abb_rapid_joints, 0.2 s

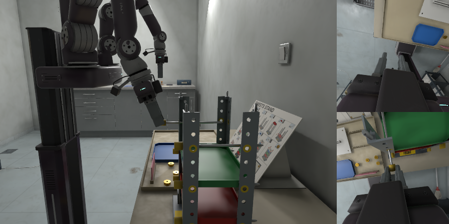R joints 44 28 27 119 -57 -17 14, 354 -391 284, 37 -1 -93, 0 -100 1, 16. L joints 28 6 28 114 0 32 -27, 331 330 387, 0 0 -100, 1 -100 0, 34. Torso joints 929. Base. Camera 386 -1042 444, -1 98 -20, 100 0 -1
T_ROB_R: MoveAbsJ [43.6,27.5,27.0,118.6,-57.2,-17.2,14.2], vmax, fine, tool0;
T_ROB_R: g_MoveTo 16.4;
T_ROB_L: MoveAbsJ [27.7,5.6,28.4,114.3,-0.2,31.9,-27.2], vmax, fine, tool0;
T_ROB_L: g_MoveTo 34.3;
Set_torso [928.9];
Set_base [0.0,0.0,0.0];

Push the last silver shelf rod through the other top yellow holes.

T_ROB_R: MoveAbsJ [41.7,29.4,24.6,117.7,-58.5,-16.7,17.5], vmax, fine, tool0;
T_ROB_R: g_MoveTo 0.4;
T_ROB_L: MoveAbsJ [27.8,5.6,28.4,114.3,-0.2,32.0,-27.2], vmax, fine, tool0;
